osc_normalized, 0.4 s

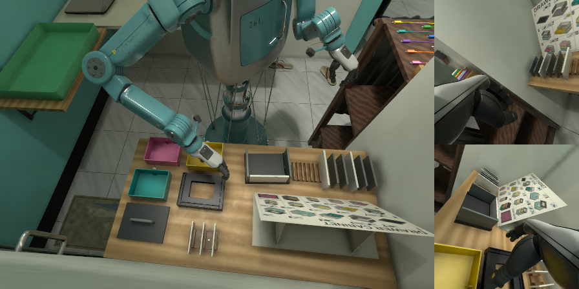R 315 -393 111, 2 0 -100, 96 27 2, 95, tips 15 -8 124, 21 102 125, 4 101 125. L 390 152 227, 8 7 -99, -96 -25 -9, 16, tips 15 -31 124, 21 -62 125, 4 -62 125. Base. Camera 601 -555 878, -40 26 -88, 63 77 -6

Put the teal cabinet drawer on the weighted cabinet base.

[-0.155, -0.337, -0.045, -0.007, -0.016, -0.447, -0.97, 0.000, 0.000, 0.000, 0.000, 0.000, 0.000, 0.000, 0.000, 0.000, 0.000, 0.000, 0.000, 0.000, 0.000, 0.000, 0.66, 0.000, 0.000, 0.000, 0.000, 0.000, 0.000, 0.000, 0.000, 0.000, 0.000, 0.000, 0.000]
